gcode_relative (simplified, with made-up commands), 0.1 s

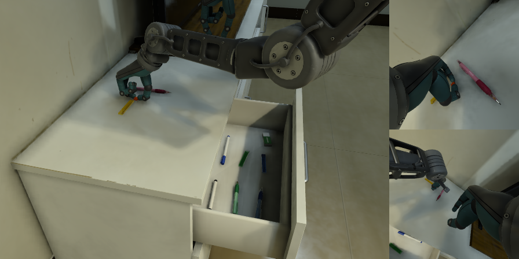R 369 -132 627, -1 0 -100, 100 0 -1, 12, tips 15 27 125, 15 66 126, 6 44 75, -10 40 66. L 575 -26 449, 2 8 -100, -98 20 0, 2, tips 18 -34 106, 19 -57 107, 6 -45 65, -10 -42 58. Camera 229 710 918, 19 -79 -58, -97 -23 0

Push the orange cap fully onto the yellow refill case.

T2 G91 G1 X1.3 Y1.0 Z0.0 A-0.2 B-0.1 C2.1 S0.4
